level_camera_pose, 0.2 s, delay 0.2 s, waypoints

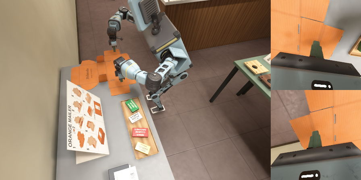R -205 940 1213, 1 100 -3, 23 -3 -97, 0. L -112 939 812, -1 100 3, 23 4 -97, 0. Base. Camera 1000, 0 80 60, 100 -1 0
R449735553501600497523497403000 L472735453499600503523504403000 B500500500

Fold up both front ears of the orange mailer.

R468739565502600493523492403000 L495739451499600508523508403000
